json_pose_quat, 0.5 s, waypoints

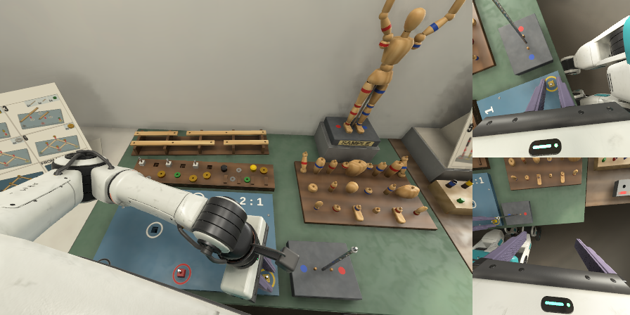R 280 -342 300, 0 0 -100, 0 -100 0, 128. L 241 -24 52, 0 -37 -93, -100 0 0, 27. Base. Head 16 50. Camera 144 21 564, 62 18 -76, 28 -96 0
{"right": {"position": [0.280, -0.342, 0.300], "rotation": [0.000, 1.000, 0.000, 0.000], "gripper": 0.128}, "left": {"position": [0.241, -0.024, 0.052], "rotation": [0.136, 0.694, -0.694, 0.133], "gripper": 0.027}, "base": [0.000, 0.000, 0.000], "head": [0.281, 0.868]}

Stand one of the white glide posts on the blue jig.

{"left": {"position": [0.250, -0.015, 0.087], "rotation": [0.136, 0.694, -0.694, 0.134]}}
